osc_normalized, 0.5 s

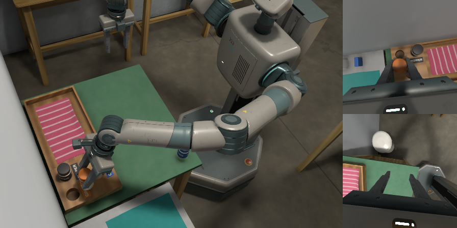R 533 -299 168, 1 0 -100, -100 0 -1, 70. L 869 182 127, 41 -1 -91, -1 -100 0, 43. Camera 966 669 1212, -37 -45 -81, -86 48 13

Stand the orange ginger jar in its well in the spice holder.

[0.000, -0.002, 0.000, 0.000, 0.000, 0.000, -0.09, 0.243, -0.006, -0.116, 0.000, 0.000, 0.000, 0.49]
